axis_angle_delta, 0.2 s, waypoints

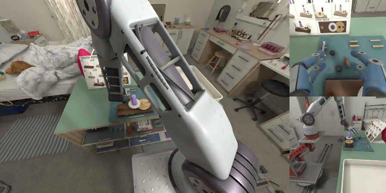R 794 263 905, 73 1 -68, 0 -100 -1, 66, tips 18 -41 146, 18 41 147, -18 41 147, -18 -41 147. Base. Head -10 49. Camera 248 176 1456, 65 -11 -75, -17 -98 0

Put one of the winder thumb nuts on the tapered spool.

position: 0.3 0.2 -4.3; rotation: 0.04 0.49 -0.87 10.3; gripper: 6.6; thumb: 0.0 -0.1 0.0; index: 0.0 0.0 0.0; middle: 0.0 0.0 0.0; ring: 0.0 0.0 0.0
base: 0.0 0.0 0.0
head: 0.0 0.1
